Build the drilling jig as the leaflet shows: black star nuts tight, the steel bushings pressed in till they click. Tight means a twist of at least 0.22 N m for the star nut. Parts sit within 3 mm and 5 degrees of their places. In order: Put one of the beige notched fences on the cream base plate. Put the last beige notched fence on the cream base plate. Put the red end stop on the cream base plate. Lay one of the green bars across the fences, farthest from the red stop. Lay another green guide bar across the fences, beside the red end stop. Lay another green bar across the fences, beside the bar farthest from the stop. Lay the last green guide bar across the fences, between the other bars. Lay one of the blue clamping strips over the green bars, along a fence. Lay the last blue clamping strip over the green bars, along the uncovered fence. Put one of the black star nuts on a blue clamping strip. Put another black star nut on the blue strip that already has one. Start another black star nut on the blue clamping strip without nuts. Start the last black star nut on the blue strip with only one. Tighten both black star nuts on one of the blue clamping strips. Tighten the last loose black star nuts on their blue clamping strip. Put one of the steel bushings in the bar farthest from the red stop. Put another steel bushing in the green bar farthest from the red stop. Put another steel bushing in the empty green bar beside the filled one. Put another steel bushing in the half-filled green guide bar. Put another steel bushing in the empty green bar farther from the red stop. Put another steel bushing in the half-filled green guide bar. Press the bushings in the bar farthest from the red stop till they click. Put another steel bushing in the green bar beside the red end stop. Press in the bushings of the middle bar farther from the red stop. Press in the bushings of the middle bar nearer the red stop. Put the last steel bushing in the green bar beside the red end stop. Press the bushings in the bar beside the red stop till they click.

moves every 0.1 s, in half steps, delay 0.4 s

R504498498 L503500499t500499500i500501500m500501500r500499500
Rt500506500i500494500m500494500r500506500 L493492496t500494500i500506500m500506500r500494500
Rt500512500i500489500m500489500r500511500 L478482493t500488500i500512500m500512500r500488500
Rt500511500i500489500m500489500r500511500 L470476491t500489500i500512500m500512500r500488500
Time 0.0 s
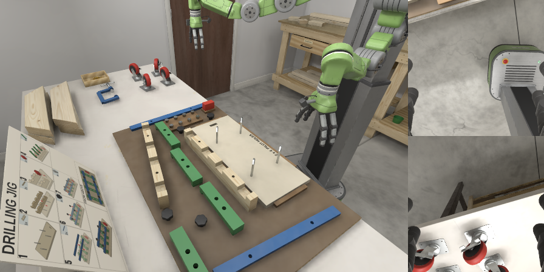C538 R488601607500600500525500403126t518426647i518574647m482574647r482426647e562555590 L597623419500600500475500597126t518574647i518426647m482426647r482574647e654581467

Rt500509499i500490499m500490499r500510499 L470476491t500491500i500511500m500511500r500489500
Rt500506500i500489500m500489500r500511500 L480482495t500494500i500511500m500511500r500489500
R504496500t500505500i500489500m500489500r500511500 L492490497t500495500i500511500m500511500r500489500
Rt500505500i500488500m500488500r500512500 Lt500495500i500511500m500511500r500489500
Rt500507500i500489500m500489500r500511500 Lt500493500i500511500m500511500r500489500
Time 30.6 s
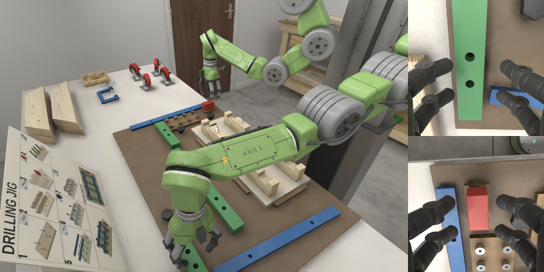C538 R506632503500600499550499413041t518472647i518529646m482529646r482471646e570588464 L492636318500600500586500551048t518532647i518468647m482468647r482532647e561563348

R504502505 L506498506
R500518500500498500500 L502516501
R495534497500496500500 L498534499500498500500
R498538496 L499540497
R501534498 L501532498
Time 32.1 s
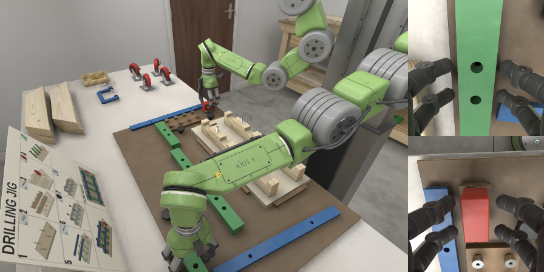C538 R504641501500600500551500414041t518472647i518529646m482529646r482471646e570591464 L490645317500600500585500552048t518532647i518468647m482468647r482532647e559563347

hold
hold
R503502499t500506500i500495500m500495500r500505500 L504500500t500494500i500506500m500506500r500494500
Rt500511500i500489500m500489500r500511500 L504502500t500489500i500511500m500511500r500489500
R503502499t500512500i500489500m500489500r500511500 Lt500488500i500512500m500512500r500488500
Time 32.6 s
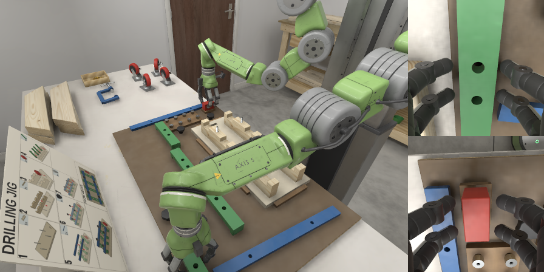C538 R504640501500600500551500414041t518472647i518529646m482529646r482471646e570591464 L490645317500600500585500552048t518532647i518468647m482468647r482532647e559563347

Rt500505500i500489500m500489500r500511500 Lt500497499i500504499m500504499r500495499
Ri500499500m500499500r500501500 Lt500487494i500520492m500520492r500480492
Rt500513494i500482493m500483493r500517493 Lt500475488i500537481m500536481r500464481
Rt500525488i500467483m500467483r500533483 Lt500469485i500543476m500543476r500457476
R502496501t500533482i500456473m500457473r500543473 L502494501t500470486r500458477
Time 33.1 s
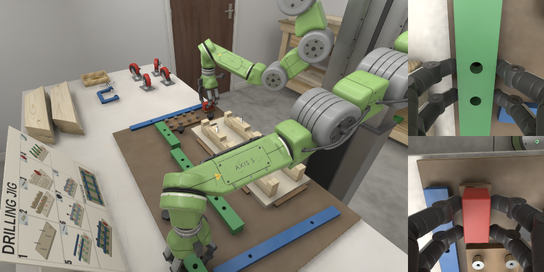C538 R504641501500600500551500414025t518481647i518521647m482520647r482480647e570591464 L490645317500600500585500552035t518525647i518474648m482475647r482525647e559563347

R502480501i500457473 L502482501t500471486i500541477m500541478r500459477
R503464499t500531483r500541475 L504468500
R497450493 L504454500
R487448483 L504448500
R466458456 L503452499
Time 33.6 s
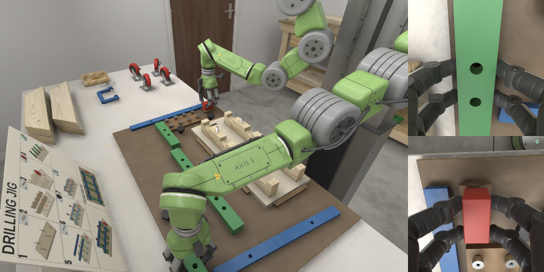C538 R504640501500600500551500414021t519483646i518520646m482519646r482482646e570591464 L490644317500600500585500552031t518523646i518476646m482476646r482523646e559563347

R449474430 L504466500
R442480414
R444480406 L502494501
R452480401
R460480396e472486488 Le497498498
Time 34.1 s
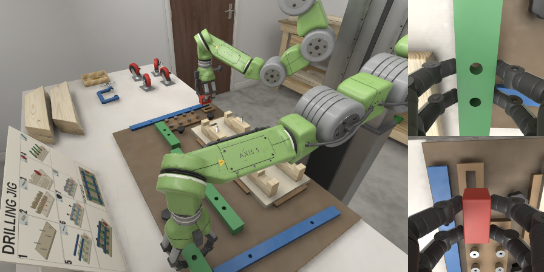C538 R497629493500600500551500414021t519483646i518520646m482519646r482482646e566587465 L491633317499600500585500552031t518523645i518476646m482476646r482523646e561562348

R470480394e474484482
R474478391
R482480389
R490480389
R498480387 L503498499
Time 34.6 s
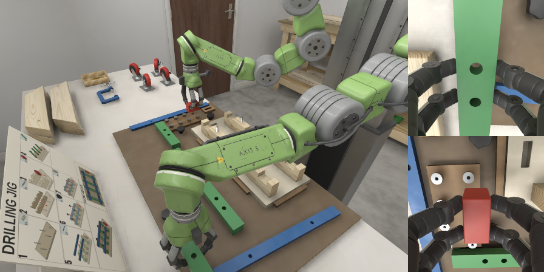C538 R485625467500600501551500414021t519483646i518520646m482519646r482482646e559584462 L490633317500600500585500552031t518523645i518476646m482476646r482523646e561562348

R506480389
R513480389
R522480390
R532480393
R540480398
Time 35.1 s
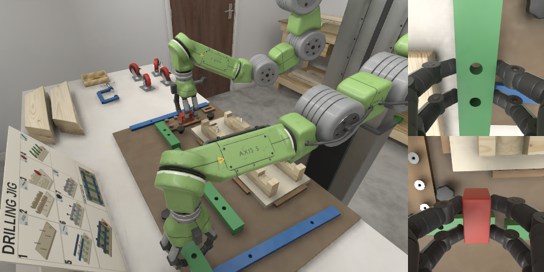C538 R482620438500600501551501414021t519483646i518520646m482519646r482482646e553582456 L490633317500600500585500552031t518523645i518476646m482476646r482523646e561562348

R551480403
R562480409
R570480423498498499500
R571482440
R560488462
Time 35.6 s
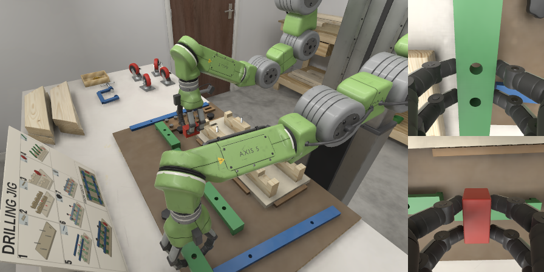C538 R490615410500600501551501414021t519483646i518520646m482519646r482482646e553580448 L490633317500600500585500552031t518523645i518476646m482476646r482523646e561562348

R543492479
R522494495
R507498500
hold
hold
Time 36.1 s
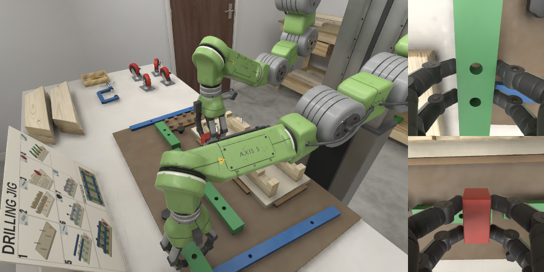C538 R506612396500600500552500414021t519483646i518520646m482519646r482482646e558577445 L491633317500600500585500552031t518523645i518476646m482476646r482523646e561562348

hold
hold
hold
L504496505
hold
